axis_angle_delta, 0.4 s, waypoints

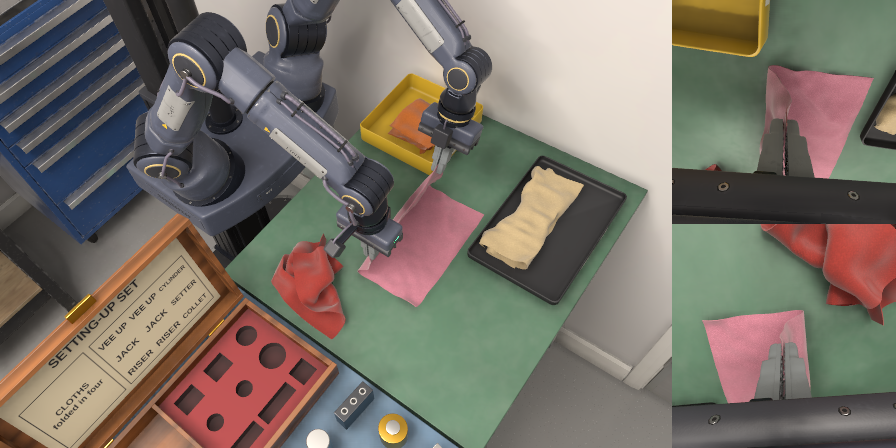R 495 -111 112, -6 5 -100, -100 -3 6, 2. L 488 129 112, -5 -26 -96, 100 4 -7, 2. Camera 889 -548 1091, -41 38 -83, 78 62 -10

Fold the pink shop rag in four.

right position: 3.4 0.1 -1.9; rotation: -0.06 1.00 0.06 3.3; gripper: 0.0
left position: 3.4 0.3 -1.9; rotation: 0.03 1.00 0.07 2.9; gripper: 0.0
